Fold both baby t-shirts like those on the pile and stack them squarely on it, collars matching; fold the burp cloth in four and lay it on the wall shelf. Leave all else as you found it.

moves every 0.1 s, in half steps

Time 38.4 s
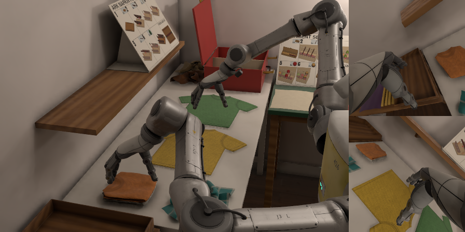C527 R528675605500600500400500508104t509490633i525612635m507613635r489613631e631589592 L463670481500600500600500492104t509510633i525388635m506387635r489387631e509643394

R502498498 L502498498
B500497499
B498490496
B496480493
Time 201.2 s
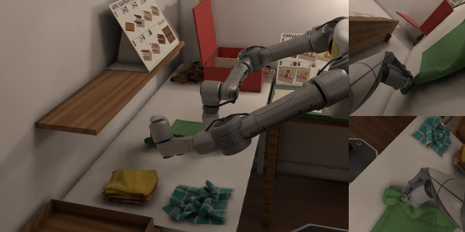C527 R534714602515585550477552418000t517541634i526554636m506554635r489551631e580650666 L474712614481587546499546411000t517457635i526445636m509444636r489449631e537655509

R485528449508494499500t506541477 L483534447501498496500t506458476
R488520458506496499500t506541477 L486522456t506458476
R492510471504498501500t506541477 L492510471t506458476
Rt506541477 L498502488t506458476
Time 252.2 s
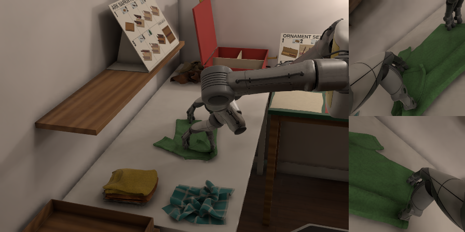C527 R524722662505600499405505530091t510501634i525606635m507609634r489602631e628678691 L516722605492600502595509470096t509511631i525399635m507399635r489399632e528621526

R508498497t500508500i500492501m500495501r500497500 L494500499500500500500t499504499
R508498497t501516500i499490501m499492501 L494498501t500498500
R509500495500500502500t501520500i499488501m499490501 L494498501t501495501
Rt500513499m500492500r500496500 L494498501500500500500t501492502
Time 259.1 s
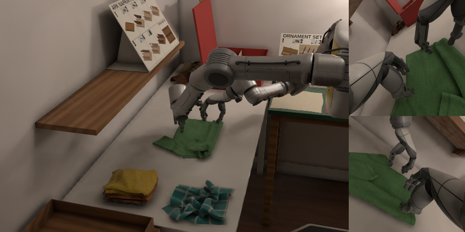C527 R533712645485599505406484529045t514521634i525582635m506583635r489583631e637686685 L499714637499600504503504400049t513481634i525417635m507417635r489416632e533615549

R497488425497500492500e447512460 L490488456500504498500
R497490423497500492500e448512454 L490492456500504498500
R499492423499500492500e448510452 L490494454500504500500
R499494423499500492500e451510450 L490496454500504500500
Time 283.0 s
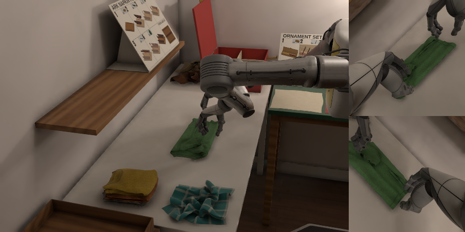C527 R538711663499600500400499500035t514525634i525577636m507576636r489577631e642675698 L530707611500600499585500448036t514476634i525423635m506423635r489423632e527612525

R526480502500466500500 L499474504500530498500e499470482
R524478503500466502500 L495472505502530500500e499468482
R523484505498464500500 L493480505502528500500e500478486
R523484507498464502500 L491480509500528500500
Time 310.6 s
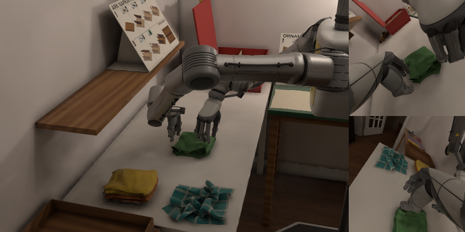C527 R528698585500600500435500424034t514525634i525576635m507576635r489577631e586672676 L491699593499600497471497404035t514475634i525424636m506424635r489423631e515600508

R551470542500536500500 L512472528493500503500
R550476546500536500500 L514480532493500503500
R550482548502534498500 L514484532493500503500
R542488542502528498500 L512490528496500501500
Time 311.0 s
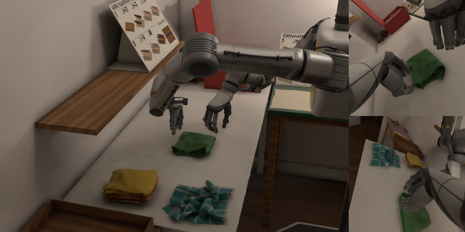C527 R538693594500600500418499442034t514525634i525576635m507576635r489577631e595677680 L493696599498600493471493405035t514475634i525424636m506424635r489423631e515593516

R532494531502520498500 L509492522496500501500
R518498517502512498500 L506498511
hold
hold
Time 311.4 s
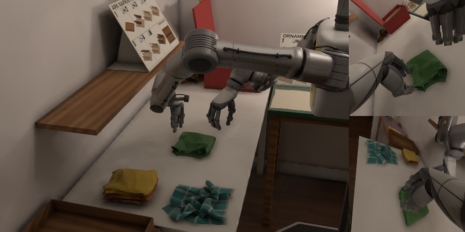C527 R541693597500600500414500449034t514525634i525576635m507576635r489577631e598679682 L494695601497600491471491405035t514475634i525424636m506424635r489423631e515592520

hold
hold
hold
R504498517498506500500t500497500i500503500m500503500r500503500 L506498515500502498500t500503500i500497500m500497500r500497500
R505498535498512498500t499495500i500505500m500505500r500505500 L508498529499504496500t499505500i500495500m500495500r500495500
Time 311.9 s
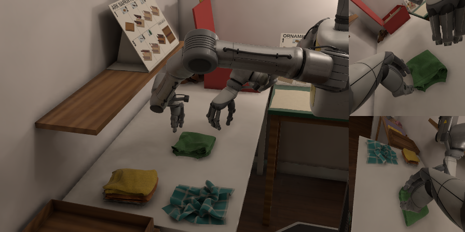C527 R541693598500600500414500450036t514525634i525577635m507577635r489578631e599679683 L494695602498600492470491405036t514475634i525423636m507423635r489423631e515592521

R506500559499518496500m500505500 L514502546497506493500
R504500573497524493500 L516506557495508493500
R500500581495526493500 L517512561495510491500r500499500
R498498583495526493500 L518514559495510491500
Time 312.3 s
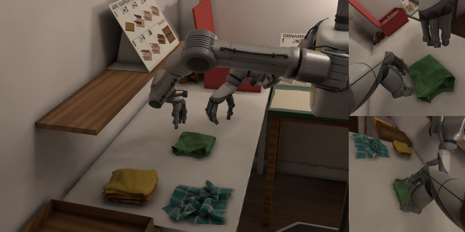C527 R541693612504600497407503464044t514521634i525581635m507582635r489582631e607678690 L497697613503599489465490407045t514480634i525419636m507419635r488418631e516596533

R496498582497526493500 L518516555495510493500
R493500580497526493500 L519520551495508493500
R487502577495524493500 L519526549495510493500e512558558
R483504578495522495500 L519532549495510493500e514570559
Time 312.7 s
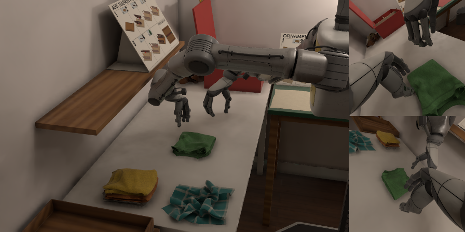C527 R539693629508599492402507481045t514521634i525581635m507582635r489582631e616675697 L501701624508598484457489410045t514480634i525419636m507419635r488418631e518604546

R481506578495522495500e530480531 L518536543495510493500
R479508578495522495500 L519540537497508495500e521568552
R479506578493522495500 L515540522498506498500e517566533
R482510572493522495500 L513542508e512562518
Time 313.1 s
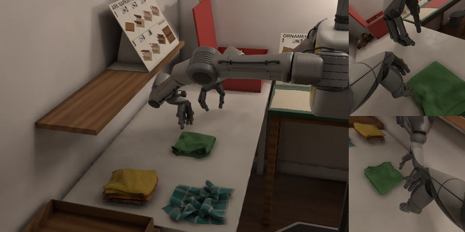C527 R535695643510599487401510494045t514521634i525581635m507582635r489582631e623672703 L504709632511598481452488413045t514480634i525419636m507419635r488418631e521617556

R485508561494518497500 L507532497500500500500
R490506543494514499500 L505524495
R497502524 L503512494
hold
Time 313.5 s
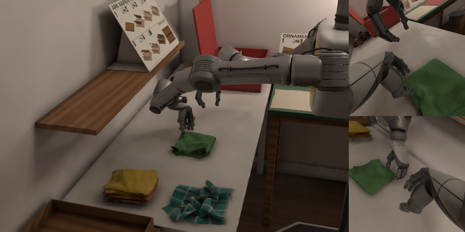C527 R532697655511597480401512505045t514521634i525581635m507582635r489582631e627670705 L505716632511597480451488413045t514480634i525419636m507419635r488418631e522623556

hold
hold
L501498496
hold
R501498496 L501498494
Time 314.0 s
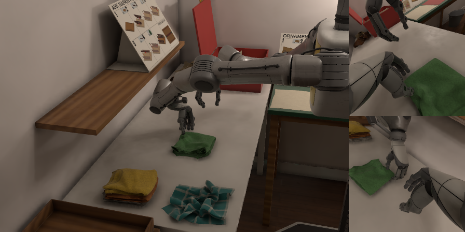C527 R532697655511597480401512505045t514521634i525581635m507582635r489582631e627670705 L505716632511597480451488413045t514480634i525419636m507419635r488418631e522623556

R501498494
L501498494
hold
hold
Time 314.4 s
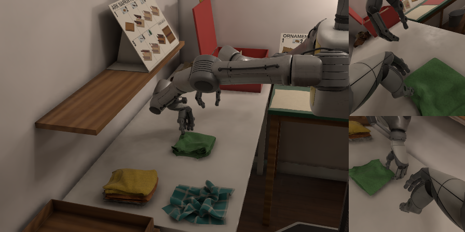C527 R532697655511597480401512505045t514521634i525581635m507582635r489582631e626671705 L505716631511597480452488413045t514480634i525419636m507419635r488418631e522623556

hold
L504502499
L506506501
L508512503
L508516503
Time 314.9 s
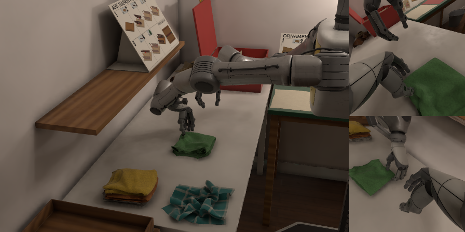C527 R532697655511597480401512505045t514521634i525581635m507582635r489582631e626671705 L505717632511597480451488413045t514480634i525419636m507419635r488418631e522624556

L506520501e509536507
L504520499e507542505
L503518496e507536505
L503512496e507524507
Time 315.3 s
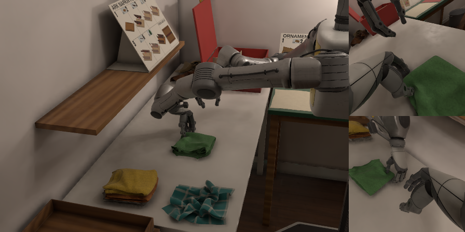C527 R532697655511597480401512505045t514521634i525581635m507582635r489582631e626671705 L506722632511597480451488413045t514480634i525419636m507419635r488418631e523630557

hold
L503504496
hold
hold
Lt500498500i500502500m500500501r500501501
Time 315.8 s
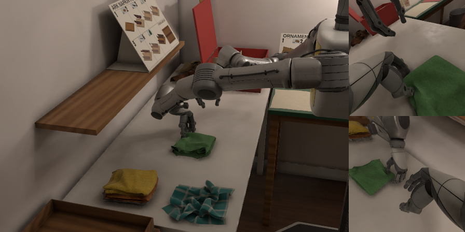C527 R532697655510597480401512505045t514521634i525581635m507582635r489582631e626671705 L506722633511598481451488413045t514480634i525419636m507420635r489419631e524630557

Lt501494500i500506500m500504501r500504500
Lr500505500
Lt501495500i500506500m500505500r500505500
Lt501495500i500506500m500505500r500505500
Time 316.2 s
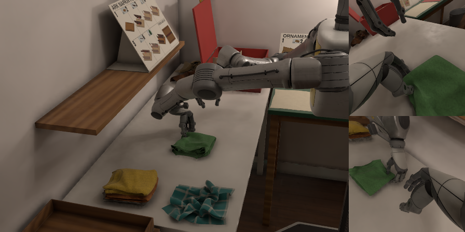C527 R532697655511597480401512505045t514521634i525581635m507582635r489582631e626671705 L506722633511598481451488413034t514476634i525426636m507425635r489424631e524630557

Lt501495500i500506500r500505500
Lt501495500i500506500m500504501r500505500
Lt501494500i500506500m500504501r500505500
Lt501494500i500506500m500505501r500505500
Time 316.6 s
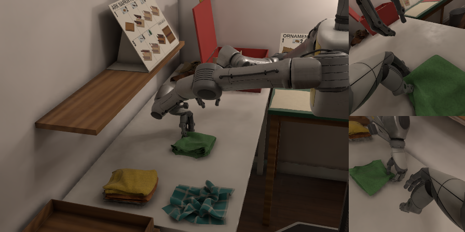C527 R532696655510597480401512505045t514521634i525581635m507582635r489582631e626671705 L506722633511597480452488413025t515473635i525434636m507430636r489431631e524630557

Lt501493500i500506500m500505500r500505500
Lt501492499i500507499m500506499r500505500
Lt501496499i500507499m500506499r500505500
Li500507500m500506500r500505500
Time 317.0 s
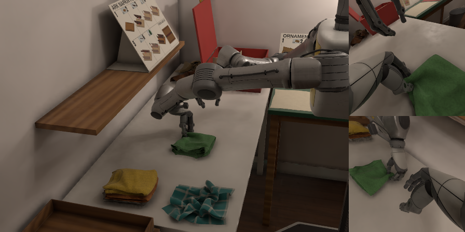C527 R532697655511597480401512505045t514521634i525581635m507582635r489582631e626671705 L506722633511597480452488413016t515471635i525440636m507437635r489437631e524630557

L503502496m500505500r500505500
Li499507499m499505500r500505500
Li499507498m499506499r500505500
Lm500506499r500505500
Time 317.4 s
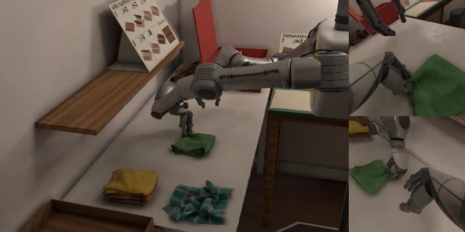C527 R532696655510597480401512505045t514521634i525581635m507582635r489582631e626671705 L506722633511597480452488413011t515471635i525446636m506443636r489444631e524630557

Lm500506500r500505500
Lm500505500r500504500
Lt501488498i499504499m500502499
Lt503472492i496513495m499506496
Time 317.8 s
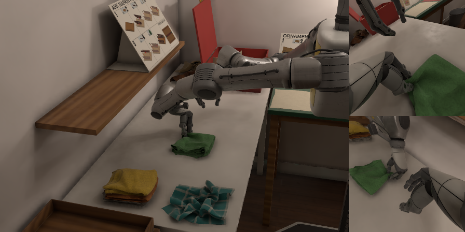C527 R532696655510597480401512505045t514521634i525581635m507582635r489582631e626671705 L506722633511597480452488413008t515470635i525447635m507445636r489448632e524630557

Lt505458483i494521489m499511493
Lt506456479i494523487m499513492
Lt506457479
Lt506458479i493524487m499514492
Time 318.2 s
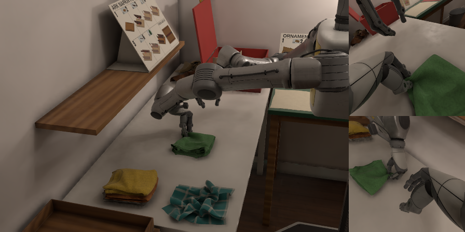C527 R532696655510597480401512505045t514521634i525581635m507582635r489582631e626671705 L506722633511597480452488413004t516465634i525447635m507444636r489448632e524630557

Lt505458480
Lt505458480m500515492
Lt505459480
Lt505459480
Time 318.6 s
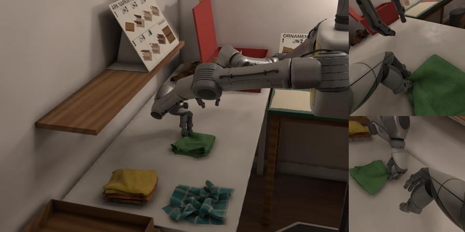C527 R532696655510597480401512505045t514521634i525581635m507582635r489582631e626671705 L506722633511597480452488413003t516464634i526447635m509445636r489449631e524630557

Lt506458480m497516492
Lt506458479
Lt506458479
Lt506458479m497517491
Lt506458479
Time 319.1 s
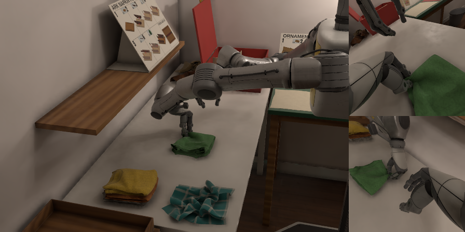C527 R532696655510597480401512505045t514521634i525581635m507582635r489582631e626671705 L506722633511597480452488413003t516464634i526447635m507445637r489448631e524630557

L497500495500494500500t506458479
L487498492500488500500t506458479
R499500496 L477494489500480500500t506458479
R497500495 L472492486502474500500t506458479
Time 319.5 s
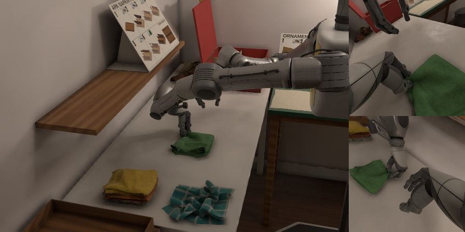C527 R532697655510597480401512505045t514521634i525581635m507582635r489582631e626671705 L504722632512597481457487411003t516464634i526447635m506445637r489448631e523629555

R497500495 L470492486502472500500t506458479
R497500495 L470494484500472500500t506458479
R497500493 L472496484500472500500t506458479
R495500493 L472496482500472500500t506458479
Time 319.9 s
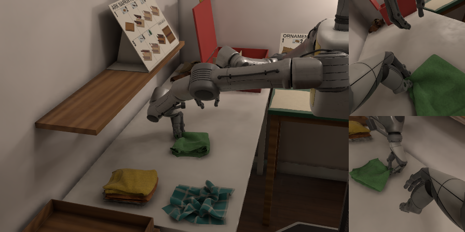C527 R531697654511597480401512505045t514521634i525581635m507582635r489582631e625671705 L497721629516597484478488403002t516464634i526447636m506445637r489448631e520627550

R491500491 L475498480500472500500t506458479
R489502490 L473498476500472500500t506458479
R488502488 L475498476502472500500t506458479
R486500486 L475498474502472502500t506458479
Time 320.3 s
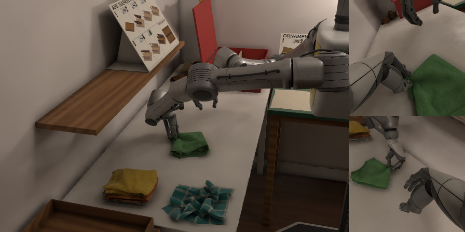C527 R529698653511597480401512505045t514521634i525581635m507582635r489582631e623672703 L491721626519597487497488401002t516464634i526446636m506445637r489448631e518625544

R484500484 L477498475500472502500t506458479
R480502483 L478498473500472500500t506458479
R476504482 L480498473500472500500t506458479
R475504480 L480498471500472500500t506458479
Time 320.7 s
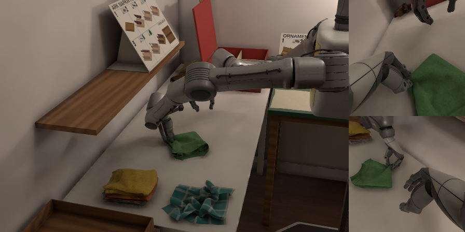C527 R524698650511597480401512505045t514521634i525581635m507582635r489582631e618673701 L486721621521597491517488402002t516463634i526446636m506445637r489448631e516622538

R473504478 L480496469500472500500t506459479
R471504476 L484498467500472500500t506459479
R467502475 L484498467500472500500t506459479
R464504473 L486498468500474500500t506459479
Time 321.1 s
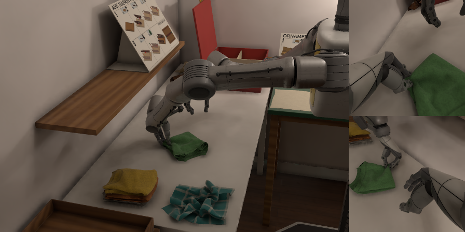C527 R518700645511597480401512505045t514521634i525581635m507582635r489582631e611674697 L482721615523597496537487408002t516463634i526446636m506445637r489448631e515618532

R462506470 L487498466500474502500t506459479
R462506468 L489500464500472502500t506459479
R464506467 L491498466500472500500t506459479
R464506467 L495498467500474500500t505459479
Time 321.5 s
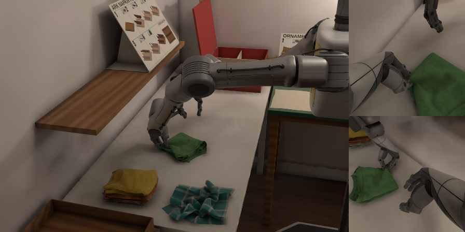C527 R510701639511597480401512505045t514521634i525581635m507582635r489582631e603674691 L480721608523597500554488417002t516463634i526446636m506445637r489448631e514614528

R465506465 L496498469500476500500t505459479
R465506465 L497498467500476500500t505459479
R467506463 L497498467500476500500t505459479
R467506463 L499498467500476500500t505459479
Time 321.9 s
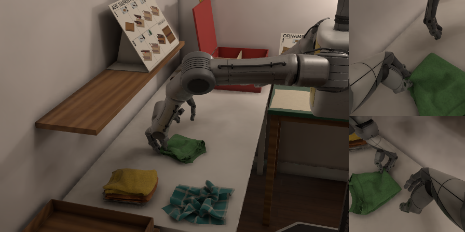C527 R502703632511597480401512505045t514521634i525581635m507582635r489582631e596675684 L478721602522597505568488427001t516463634i526446636m505445637r489448631e514609524

R469508463 L501498466500474500500t505459479
R469508463 L501500464500474502500t505459479
R471508461 L503500464500472502500t505459479
R473508462 L505498464498474500500t505459479e501482492
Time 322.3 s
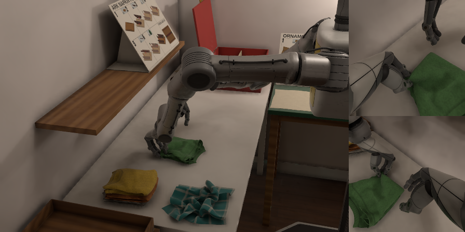C527 R495705624511597480401512505045t514521634i525581635m507582635r489582631e589675677 L478721595521597509580489441001t516463634i526446636m505445637r489448631e514605521

R480508469 L506498471498478500500t505459479
R487504478 L507500479498484500500t505459479
R494500489 L505498491t505459479
L503498496t505459479
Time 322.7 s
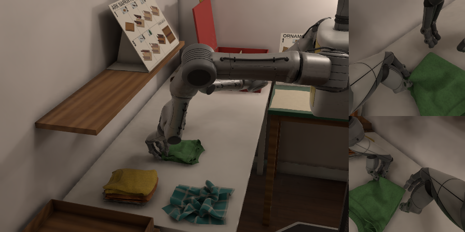C527 R492707619511597480401512505045t514521634i525581635m507582635r489582631e586675673 L479721590520597511587488451001t516462634i526446636m505445637r489448631e514602519

Lt505459479
R502498500500500500500 Lt505459479
R502498500 Lt505459479
L502498500t505459479
R504498503 L504498503t505459479
R503498505 L503498505t505459479
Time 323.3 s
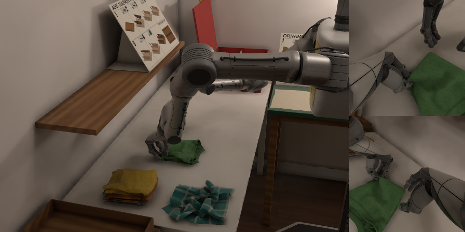C527 R492707619511597480401512505045t514521634i525581635m507582635r489582631e586675673 L479721591520597511586488451001t516462634i526446636m505445637r489448631e514602520

Lt505459479
Lt505459479
Lt505459479
Lt505459479
R496500497 Lt505459479
R489500494500502500500 Lt505459479
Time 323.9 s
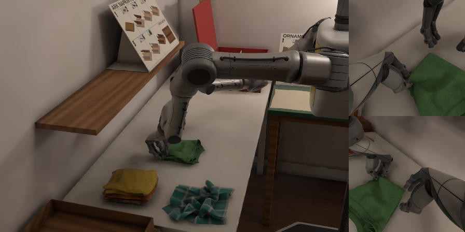C527 R491707620511597480401512505045t514521634i525581635m507582635r489582631e586675673 L479721591520597511586488451001t516462634i526446636m505445637r489448631e514602520

R479504491500504500500 Lt505459479
R471510488500504500500 Lt505459479
R470518486500504500500 Lt505459479
R472522486 Lt505459479
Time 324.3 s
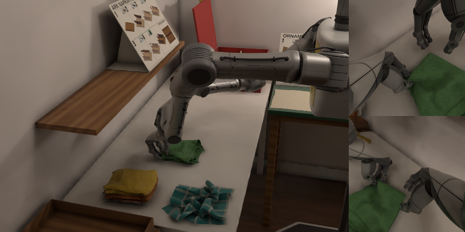C527 R486709617511597480401513508045t514521634i525581635m507582635r489582631e582674668 L479721591520597511586488451001t516462634i526446636m505445637r489448631e514602520

R478528483500502502500 Lt505459479
R484534484 Lt505459479
R492538487 Lt505459479
R497540493 Lt505459479
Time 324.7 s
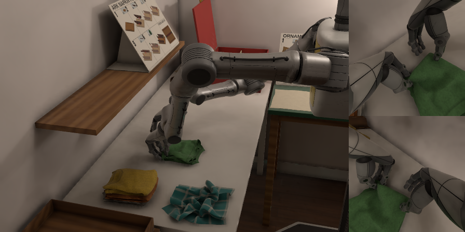C527 R481716614511597480401513509045t514521634i525581635m507582635r489582631e580675663 L479721591520597511586488451001t516462634i526446636m505445637r489448631e514602520

R500536498 Lt505459479
R502528500 Lt505459479
R502514500 Lt505459479
R504506501 Lt505459479
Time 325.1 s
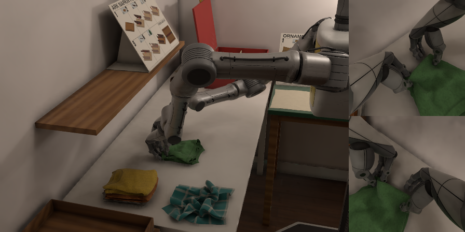C527 R481722614510597480401512509044t514520634i525581635m507581635r489582631e581676661 L479721591520597511586488451001t516462634i526446636m505445637r489448631e514602520

R504504501 Lt505459479
Lt505459479
Rt500502500 Lt505459479
Rt501506500i500497500m500497501r500497500 Lt505459479
Rt501507500i500495500m500496501r500496500 Lt505459479
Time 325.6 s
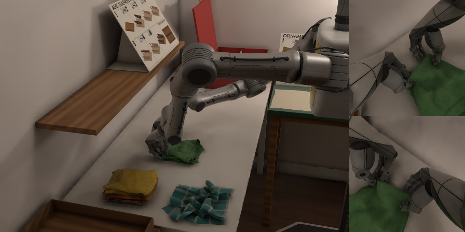C527 R481722614510597480401512509040t514523635i525579635m507580635r489580631e581677661 L479721591520597511586488451001t516462634i526446636m505445637r489448631e514602520

Rr500495500 Lt505459479
Rt501506500i500495500m500495500r500496500 Lt505459479
Rt501505500i500495500m500495500r500496500 Lt505459479
Rt501506500i500495500m500495500r500496500 Lt505459479
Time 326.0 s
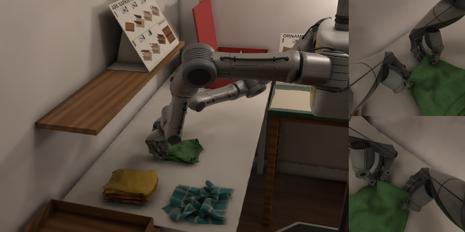C527 R481722614510597480401512509030t515527635i525573635m507574635r489574631e581677661 L479721591520597511586488451001t516462634i526446636m505445637r489448631e514602520

Rt501506499i500495500m500496500r500496500 Lt505459479
Rt501507499i500495500m500496500r500496500 Lt505459479
Ri500495500m500496500r500496500 Lt505459479
Ri500495500m500496500r500496500 Lt505459479
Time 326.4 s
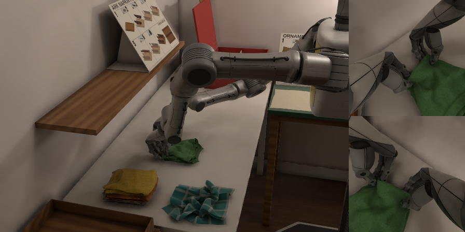C527 R481722614510597480401512509021t515531635i525567635m507569635r489569631e581677661 L479721591520597511586488451001t516462634i526446636m505445637r489448631e514602520

Rt500501500i500495500m500495500r500496500 Lt505459479
Ri500495500m500495500r500496500 Lt505459479
Ri500494500m500495500r500496500 Lt505459479
Ri500494500m500495500r500496500 Lt505459479
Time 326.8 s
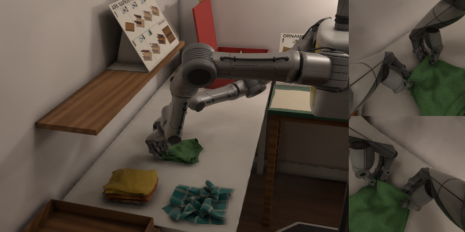C527 R481722614510597480401512509016t515530635i525561636m507563635r489564631e581677661 L479721591520597511586488451001t516462634i526446636m505445637r489448631e514602520

Ri500494500m500495500r500496500 Lt505459479
Ri500493500m500494500r500496500 Lt505459479
Ri500493499m500494500r500495500 Lt505459479
Ri499493498m500493499r500495500 Lt505459479
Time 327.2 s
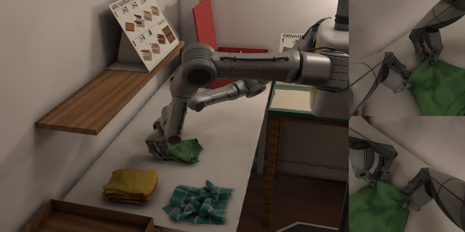C527 R481722614510597480401512509011t515529635i526555636m507558636r489559631e581677661 L479721591520597511586488451001t516462634i526446636m505445637r489448631e514602520

Rm499493499r500495500 Lt505459479
Rt502513497i498494498m499496498r500494500 Lt505459479
Rt503530491i496487494m499493496r500495500 Lt505459479
Rt505543482i494480490m499489493 Lt505459479
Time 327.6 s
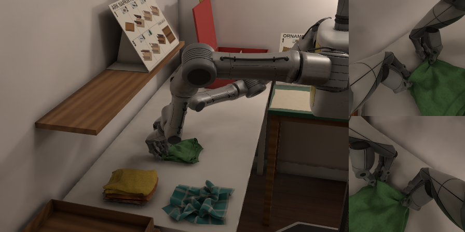C527 R481722613510597480401512509004t516534634i523552635m506555635r489553632e581677661 L479721591520597511586488451001t516462634i526446636m505445637r489448631e514602520

Rt506543480i494478488m499488493 Lt505459479
Rt506542479i494476487m499487493 Lt505459479
Rt506542479m500486493 Lt505459479
Rt506543479i493477488 Lt505459479
Rt506543479m500485492 Lt505459479
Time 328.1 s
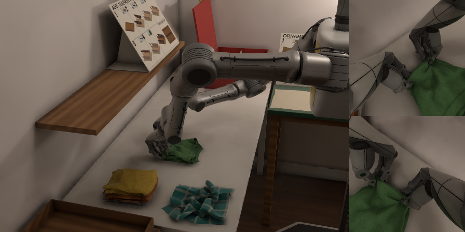C527 R481722613510597480401512509002t516535634i525551635m505555636r489552632e581677661 L479721591520597511586488451001t516462634i526446636m505445637r489448631e514602520

R506496501502496500500t506543479m500484492e495492507 L502494500502496500500t505459479
R510486501502490502500t506544479 L502488498502490502500t505459479e501496496
R514470500501486504500t506544479 L505474495501484504500t505459479e501486492
R521454497499484506500t506544479 L511462494501482506500t505459479e502478484
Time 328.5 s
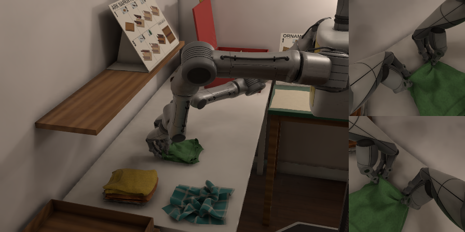C527 R483718613510598481401510502002t516535634i525552635m506555637r489552632e581675664 L479717590517598513590490458001t516462634i526446636m505445637r489448631e514600519

R525442497499488508500t506544478 L515452492503486508500t505459479e503476476
R529440496501496510500t506544478m499484491 L519448493503496510500t505459479e503484462
R531442494502504512500t506544478 L522446491505502511500t505459479e505488450
R531444492502510512500t506544478 L524446487504504513500t505459480e506494442
